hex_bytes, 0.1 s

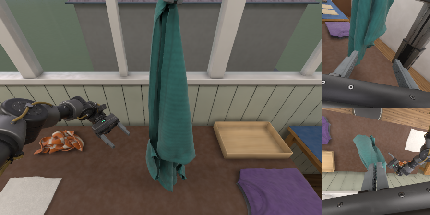R 19 14 287, -15 99 -7, -92 -17 -37, 4. L -179 525 411, 76 26 -60, -62 0 -78, 75. Base. Head 0 40. Camera 827, 0 64 77, 100 0 0

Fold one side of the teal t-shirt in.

80984781180F8177D3FFF7F77E485A77D7D98205F6800800800800800
